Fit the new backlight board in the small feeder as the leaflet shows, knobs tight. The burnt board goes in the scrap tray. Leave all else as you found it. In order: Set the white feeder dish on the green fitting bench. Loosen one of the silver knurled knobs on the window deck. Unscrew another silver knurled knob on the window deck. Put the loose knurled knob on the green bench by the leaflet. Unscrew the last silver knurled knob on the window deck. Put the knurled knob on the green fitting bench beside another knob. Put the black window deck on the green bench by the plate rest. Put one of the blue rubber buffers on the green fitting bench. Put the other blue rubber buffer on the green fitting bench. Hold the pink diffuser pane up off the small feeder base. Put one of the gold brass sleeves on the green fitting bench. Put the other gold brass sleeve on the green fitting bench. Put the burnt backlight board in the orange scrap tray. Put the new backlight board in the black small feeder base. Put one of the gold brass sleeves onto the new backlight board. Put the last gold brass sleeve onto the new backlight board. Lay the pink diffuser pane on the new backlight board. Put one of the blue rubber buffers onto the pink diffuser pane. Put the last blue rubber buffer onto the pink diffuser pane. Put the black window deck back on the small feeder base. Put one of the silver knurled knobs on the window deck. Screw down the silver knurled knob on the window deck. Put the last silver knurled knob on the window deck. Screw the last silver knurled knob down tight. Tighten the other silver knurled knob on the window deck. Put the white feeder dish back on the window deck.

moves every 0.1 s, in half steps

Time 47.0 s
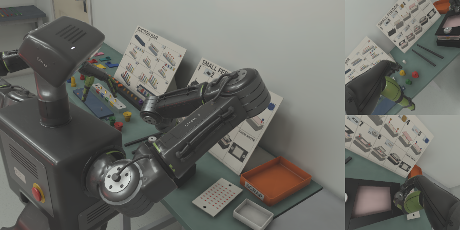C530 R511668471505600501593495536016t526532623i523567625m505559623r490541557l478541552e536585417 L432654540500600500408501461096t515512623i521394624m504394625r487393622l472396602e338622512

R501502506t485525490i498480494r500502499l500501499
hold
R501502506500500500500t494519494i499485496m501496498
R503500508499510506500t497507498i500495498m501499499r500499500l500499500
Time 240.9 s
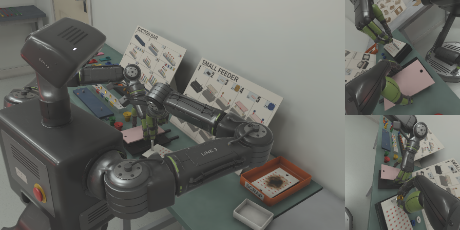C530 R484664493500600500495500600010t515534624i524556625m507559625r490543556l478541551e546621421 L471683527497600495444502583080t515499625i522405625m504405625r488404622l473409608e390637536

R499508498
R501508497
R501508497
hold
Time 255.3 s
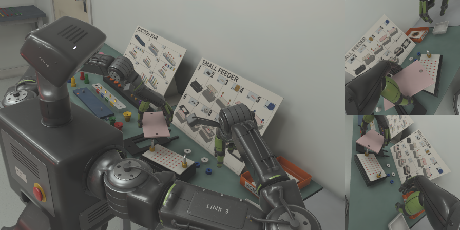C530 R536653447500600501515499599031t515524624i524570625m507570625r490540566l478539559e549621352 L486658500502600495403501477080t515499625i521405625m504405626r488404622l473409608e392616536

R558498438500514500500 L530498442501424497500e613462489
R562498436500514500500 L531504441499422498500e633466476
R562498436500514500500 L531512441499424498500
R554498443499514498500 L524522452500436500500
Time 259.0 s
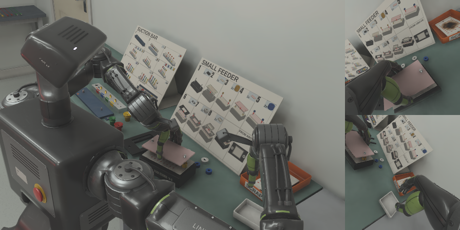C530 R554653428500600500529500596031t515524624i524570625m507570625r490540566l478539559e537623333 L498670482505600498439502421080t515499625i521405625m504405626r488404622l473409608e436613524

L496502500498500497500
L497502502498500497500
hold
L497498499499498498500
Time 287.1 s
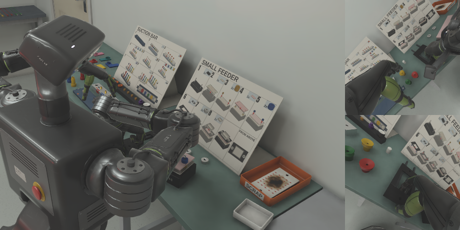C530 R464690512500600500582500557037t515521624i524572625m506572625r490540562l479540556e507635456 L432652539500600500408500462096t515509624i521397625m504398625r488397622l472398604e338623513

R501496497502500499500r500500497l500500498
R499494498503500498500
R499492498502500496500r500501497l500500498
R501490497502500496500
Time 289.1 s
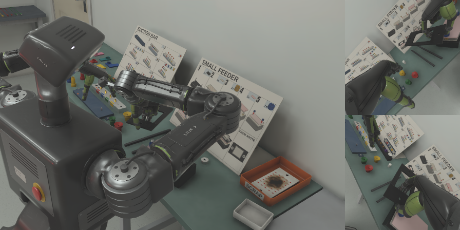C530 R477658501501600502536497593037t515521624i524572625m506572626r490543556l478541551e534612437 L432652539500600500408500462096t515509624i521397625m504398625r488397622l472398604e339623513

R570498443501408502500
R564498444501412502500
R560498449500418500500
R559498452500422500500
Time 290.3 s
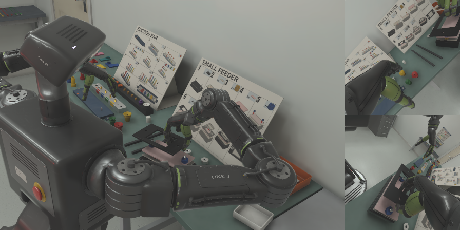C530 R505663478498600501420498561037t515521624i524572625m506572626r490543556l478541551e554630397 L432652539500600500408500461096t515509624i521397625m504398625r488397622l472398604e338623513

hold
R508500490
R516504483500500500500
R521504477
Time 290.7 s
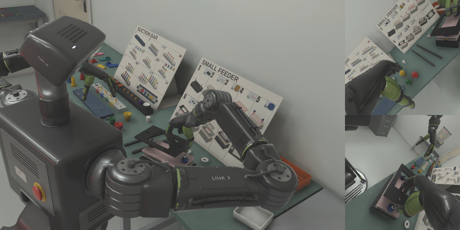C530 R507664476499600501420499561037t515521624i524572625m506572626r490543556l478541551e555630396 L432652539500600500408500462096t515509624i521397625m504398625r488397622l472398604e338623513

R523504476499500498500
R519506481
R513508487
R505508492
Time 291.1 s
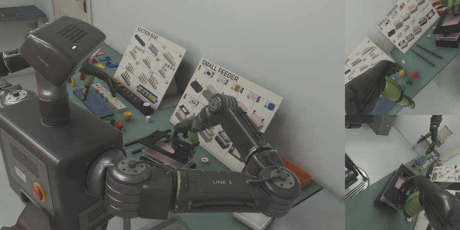C530 R511666473500600500421500561037t515521624i524572625m506572626r490543556l478541551e555631391 L432652539500600500408500462096t515509624i521397625m504398625r488397622l472398604e338623513

R501506497
R499506498e501498497
R501506497e501496497
R501502497
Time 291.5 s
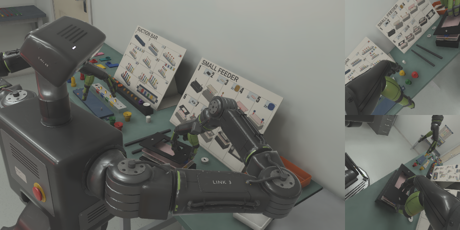C530 R511668473500600500420500561037t515521624i524572625m506572626r490543556l478541551e555631391 L432653539500600500408500462096t515509624i521397625m504398625r488397622l472398604e338623513

hold
hold
R499504498
R499510498
R501510497
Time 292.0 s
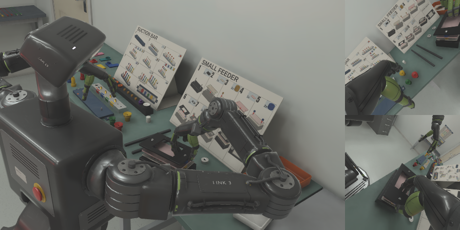C530 R510669473500600500421500561037t515521624i524572625m506572626r490543556l478541551e555632391 L432652539500600500408500462096t515509624i521397625m504398625r488397622l472398604e338623513

R501504497
R501506497
hold
R501506497
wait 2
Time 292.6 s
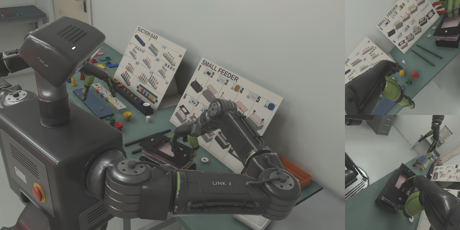C530 R510669473499600501421499561037t515520624i524572625m506572625r490543556l478541551e555632391 L432652539500600500408500462096t515509624i521397625m504398625r488397622l472398604e338623513

R500504496
R500502496499498498500
R499502498
R499502498497502499500
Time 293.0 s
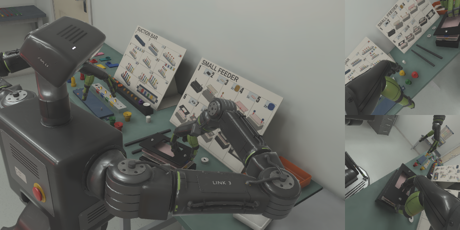C530 R510669473500600500420500560037t515520624i524572625m506571625r490543556l478541551e555632391 L432652539500600500408500462096t515509624i521397625m504398625r488397622l472398604e338623513

R502502499
R502502499500502500500
R502502496
R502502496500500500500
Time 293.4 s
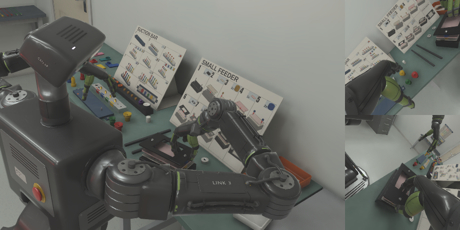C530 R510669473500600500421500561037t515520624i524572625m506572625r490543556l478541551e555632391 L432652539500600500408500462096t515509624i521397625m504398625r488397622l472398604e338623513

hold
R499498498
R499500498
R501502497503500501500
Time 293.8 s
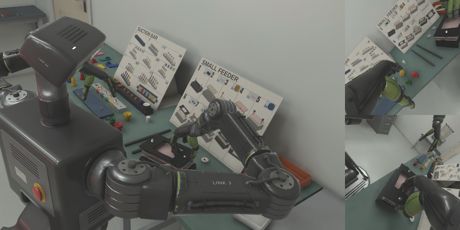C530 R510670473500600500421500561037t515520624i524572625m506572626r490543556l478541551e555632391 L432652539500600500408500462096t515509624i521397625m504398625r488397622l472398604e338623513

hold
R501498497501500502500
hold
hold
Rt501513498i499494499m500493498
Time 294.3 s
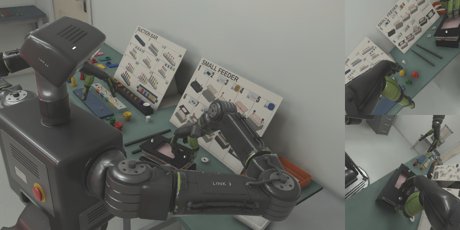C530 R511671473500600500421500561037t515520624i524572625m506572626r490543556l478541551e555632390 L432652539500600500408500462096t515509624i521397625m504398625r488397622l472398604e338623513

Rt500501500i500500501m500499500
Rt500498500i500502500m500502500
Rt500496500i500504500m500504500
Rt500492499i500509499m500509499r500499502l500499501
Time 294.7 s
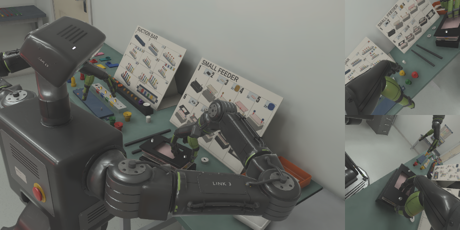C530 R511670473499600500421499561042t515517624i524574625m506574626r490543556l478541551e555632390 L432652539500600500408500462096t515509624i521397625m504398625r488397622l472398604e338623513

Rt500493500i500507500r500497503l501497503
Rt500497500r500498506l500498505
Rm500501500r500499504
R501492497r500500503l500500502
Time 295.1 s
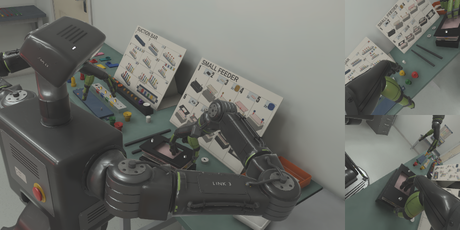C530 R511670473499600500421499561055t515512624i524581625m506582625r490540561l478539555e555632390 L432652539500600500408500462096t515509624i521397625m504398625r488397622l472398604e338623513

R499480498r500500502l501500502
R504462502r500500502
R511446510r500500502
R526448526500502500500r500500502l500500502
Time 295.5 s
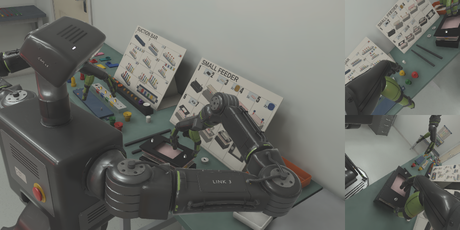C530 R512663474499600500421499561055t515512624i524581625m506581625r490540564l479539557e555630392 L432652539500600500408500462096t515509624i521397625m504398625r488397622l472398604e338623513

R545464550500506500500r500500502
R560484566500506500500e493484549
R565500571500506500500l500500501
R559526562500506500500
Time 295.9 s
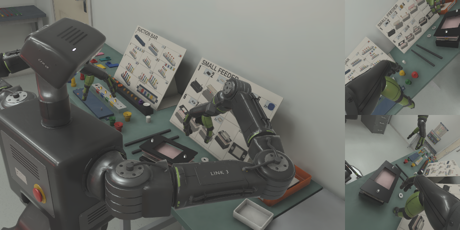C530 R523659487499600500423500564055t515512624i524581625m506581625r490540566l479539559e554627402 L432653539500600500408500462096t515509624i521397625m504398625r488397622l472398604e338624513

R547556549502506499500
R532576532
R517578516502504499500
R508566505
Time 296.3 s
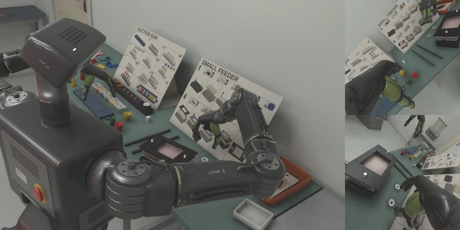C530 R530672495499600500425500566055t515512624i524581625m506581625r490540566l478539560e552634408 L432652539500600500408500462096t515509624i521397625m504398625r488397622l472398604e338624513

R504550500
R502530499
hold
hold
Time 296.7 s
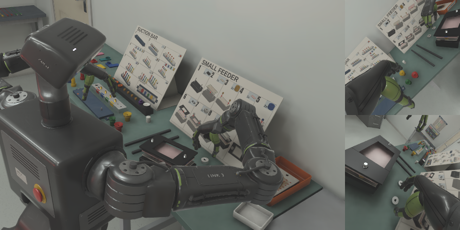C530 R531681496499600500426499567055t515512624i524581625m506581625r490540566l478539560e551638408 L432652539500600500408500462096t515509624i521397625m504398625r488397622l472398604e338624513

hold
R502508496t500505500i500495500m500495500e500496500
R502520496500498500500
R502530496t500505500i500495500m500495500
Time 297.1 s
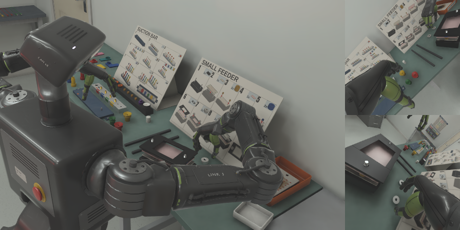C530 R531683496500600500425500567048t515515624i524577625m506578625r490540566l478539560e551638407 L432652539500600500408500461096t515509624i521397625m504398625r488397622l472398604e338623513

R501536497t501500500i500499500m500500501
R501532497t501512499i499494499m500495499r500500499l501500499
R501524497t500502500i500498500m500498500r500500501l501500500
R499512498t501513498i499493499m500492498r500500499l500500499
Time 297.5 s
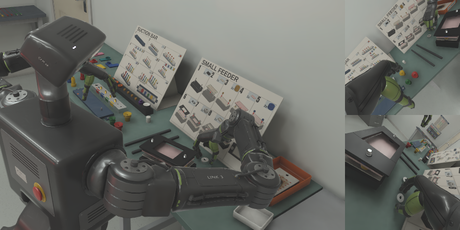C530 R531690495499600500425500566036t516523624i523573625m506574625r490540565l479539559e550641407 L432652539500600500408500462096t515509624i521397625m504398625r488397622l472398604e338623513

Rt499496500i500502500m500501500r500500501l500500501
hold
hold
Rt500503501i500497501m500496501
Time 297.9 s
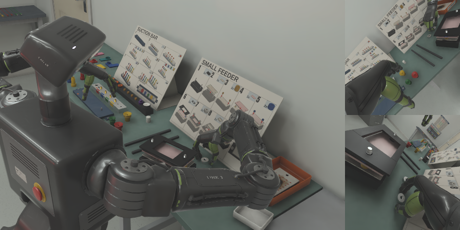C530 R531691496499600500425500566040t515520624i523574625m506574625r490540566l479539560e550641407 L432652539500600500408500462096t515509624i521397625m504398625r488397622l472398604e338623513

Rt500504501m500496501
Rt500504500i500496500m500495500
Rt500505500i500494500m500494500
Rt500505500i500494500
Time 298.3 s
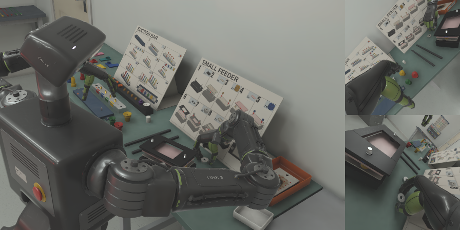C530 R531691496499600500425500566029t515525624i523569625m506568625r490540566l479539560e550641407 L432652539500600500408500461096t515509624i521397625m504398625r488397622l472398604e338623513

Ri500495500m500495500
Rt500499500i500494500m500499500
Rt500499500i500494500
Ri500494500
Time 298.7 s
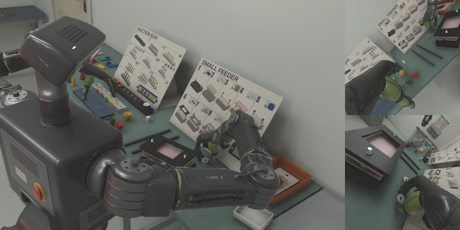C530 R531691496499600500425500566024t515525625i523562626m506565626r490540566l479539560e550641407 L432652539500600500408500462096t515509624i521397625m504398625r488397622l472398604e338623513

Rt501507499i500499499m500497499r500500499l500500499
Rt501512497i500498498m500495498r500500497l500500497
Rt501512497l501500497
Ri499496499m500495499r500500497
